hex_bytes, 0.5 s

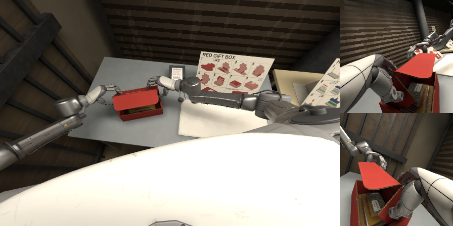R -88 634 428, -58 82 1, -72 -52 45, 69, tips 12 9 134, 25 94 135, 6 94 135, -12 95 131. L -297 630 385, 59 78 20, -44 53 -73, 53, tips 13 -17 134, 25 -86 136, 6 -85 135, -11 -80 132. Base. Head -14 65. Camera 807, 0 91 42, 100 0 0

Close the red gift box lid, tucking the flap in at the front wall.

7D87C17E58CB85D72E4207F27D380080181F80080082B8008008228007C984B7F76FD8AF8E36CE8078488018007B18018007BF8018007BF800800800800800800
